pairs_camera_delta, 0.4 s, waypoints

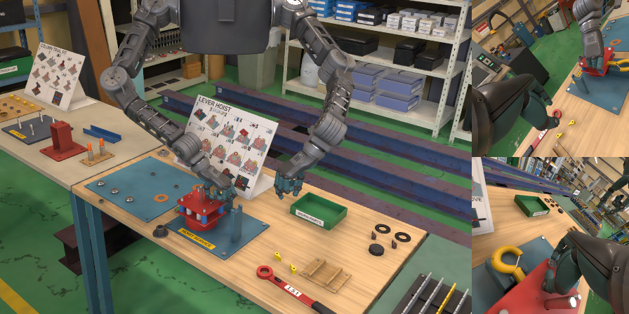R -53 150 1574, -2 89 46, 95 16 -25, 13, tips 17 27 106, 17 67 108, 6 43 74, -10 40 65. L 153 106 1384, -2 88 47, 93 -16 34, 17, tips 15 -25 125, 15 -70 125, 6 -43 74, -10 -40 66. Base. Camera 947, 2 -89 -46

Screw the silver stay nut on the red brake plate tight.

R: position x=+1 y=+0 z=+0 rotation rx=+0.5 ry=-11.9 rz=-6.4 grip=-8 thumb thumb_x=+0 thumb_y=+5 thumb_z=+0 index index_x=+0 index_y=-8 index_z=+0 middle middle_x=+0 middle_y=+0 middle_z=+0 ring ring_x=+0 ring_y=+0 ring_z=+0 | L: position x=+0 y=+0 z=+0 thumb thumb_x=+0 thumb_y=+0 thumb_z=+0 index index_x=-1 index_y=+0 index_z=+0 middle middle_x=+0 middle_y=+0 middle_z=+0 ring ring_x=+0 ring_y=+0 ring_z=+0 | base forward=+0 left=+0 turn_left=+0.0
